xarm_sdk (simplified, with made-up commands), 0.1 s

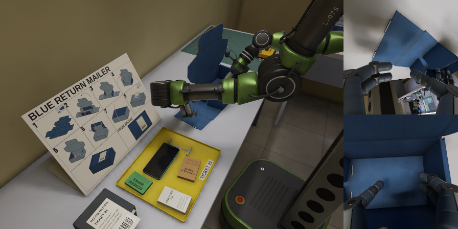R 445 -25 57, 44 -1 -90, 9 -99 6, 73, tips 0 -46 145, 12 44 146, -12 44 147. L 426 246 65, -23 -53 -81, 54 -77 35, 33, tips 0 26 129, 12 -24 130, -12 -23 130. Base. Camera 13 850 667, 50 -56 -66, -74 -67 1
right.set_servo_cartesian([445.1, -25.5, 57.3, 176.1, -25.7, 7.1])
right.set_gripper_position(490)
right.move_thumb(0.0, -45.5, 145.4)
right.move_index(11.5, 44.2, 146.3)
right.move_middle(-11.5, 44.4, 146.7)
left.set_servo_cartesian([426.1, 245.9, 65.4, 156.9, 27.7, 24.0])
left.set_gripper_position(219)
left.move_thumb(0.0, 26.1, 128.9)
left.move_index(11.5, -24.0, 130.1)
left.move_middle(-11.5, -23.1, 130.0)
base.move(0.0, 0.0, 0.0)

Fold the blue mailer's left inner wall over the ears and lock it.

right.set_servo_cartesian([445.0, -25.7, 56.8, 176.1, -25.7, 7.1])
right.set_gripper_position(489)
right.move_thumb(0.0, -45.6, 145.4)
right.move_index(11.5, 44.3, 146.7)
right.move_middle(-11.5, 43.9, 146.6)
left.set_servo_cartesian([422.8, 274.7, 48.9, 164.1, 7.9, 11.1])
left.set_gripper_position(212)
left.move_thumb(0.0, 25.1, 129.6)
left.move_index(11.5, -24.2, 130.0)
left.move_middle(-11.5, -23.6, 130.0)
base.move(0.1, 0.1, 0.0)
